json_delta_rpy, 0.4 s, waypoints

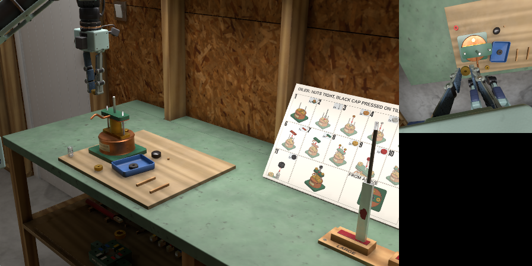R 518 147 239, -1 1 -100, 11 -99 -1, 25. Base. Camera -305 -1131 650, 66 66 -36, 70 -71 0

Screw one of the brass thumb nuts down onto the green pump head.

{"arm": {"position": {"x": 38.4, "y": -4.3, "z": 6.2}, "rotation": {"roll": 0.1, "pitch": -0.4, "yaw": 23.0}, "grip": 0.00}, "base": {"forward": 0.0, "left": -0.2, "turn_left": 0.0}}
